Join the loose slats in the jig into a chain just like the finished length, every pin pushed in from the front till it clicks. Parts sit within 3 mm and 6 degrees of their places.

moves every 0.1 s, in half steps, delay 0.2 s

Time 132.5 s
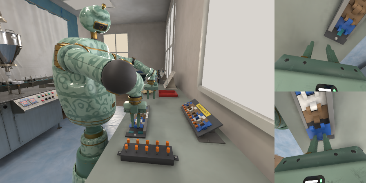C512 R496578404500600499599500486019e488506335 L529571518500600499400500492041e487493572

hold
R498508498502500500500
R496514499504502499500
R498518498
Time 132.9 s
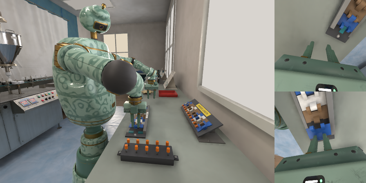C512 R496578404500600499599500486019e488506335 L530571519500600500400500491041e487493572

R502518498
R504516499
R504512501498500502500
R504508510486500502500
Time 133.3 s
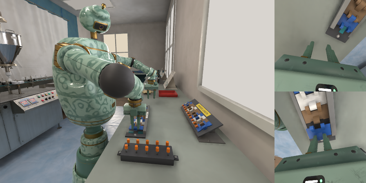C512 R496581403500600501599500485019e487508334 L529571519500600500400500492041e487493572

R503506516476500502500
R503508518480500501500
R502508512494500501500
R501510504514500498500
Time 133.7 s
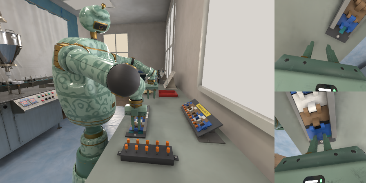C512 R497582405498600492599500485019e492508341 L529571519500600500400500492041e487493572

R500512498526500496500
R502508498520500497500
R502504500508500499517
hold
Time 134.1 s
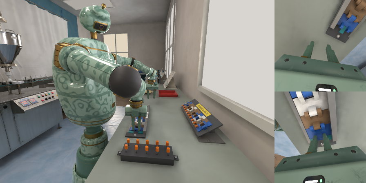C512 R497584406499600498599501485019e490510339 L529571519500600500400500492041e487493572

hold
hold
R498496498498502500506
R500472498497512496500
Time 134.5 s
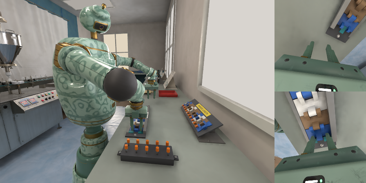C512 R498584407499600501599501485036e489511337 L530571519500600500400500491041e487493572

R502448489495524493500
R512442460490548487500
R521452426485570480485
R527472401486580476500
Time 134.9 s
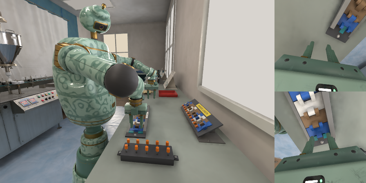C512 R498579406502600499597498477042e490507337 L530571519500600500400500492041e487493572

R531488392489582471500
R531496388491582467500
R531496388492582465500
R532496385496580460500
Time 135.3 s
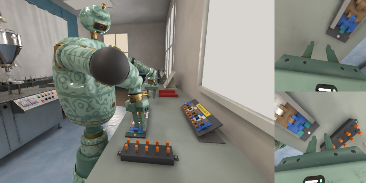C512 R503571387515598486569479431027e482498327 L530571519500600500400500492041e487493572

R532496385499578458500
R532494385503576455500
R530494386504574451500
R531494388506572448500
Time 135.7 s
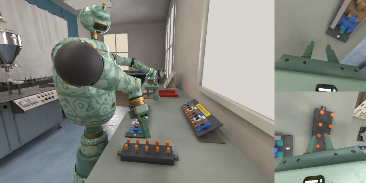C512 R509570364528591470513466407027e469497317 L529571519500600500400500492041e487493572

R531494388510570446500
R531494390512564446500
R528494394512556447500
R521494414508538462500
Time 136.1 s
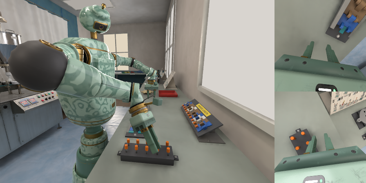C512 R516568341540580456453477415027e454498311 L529571519500600500400500492041e487493572

R516496437504520477500
R509500466
R502502488500502498500
hold
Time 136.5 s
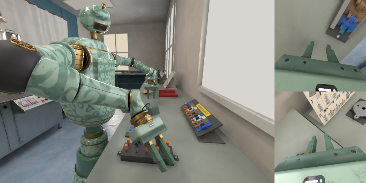C512 R520567323547571448427499432027e445498309 L529571519500600500400500491041e487493572

hold
hold
B497503500
B492509500
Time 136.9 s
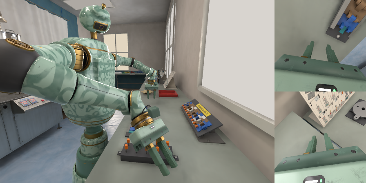C512 R521567321548571448426500432027e444497309 L529571519500600500400500492041e487493572

B487516500
B482522500
B477527500
B473531499
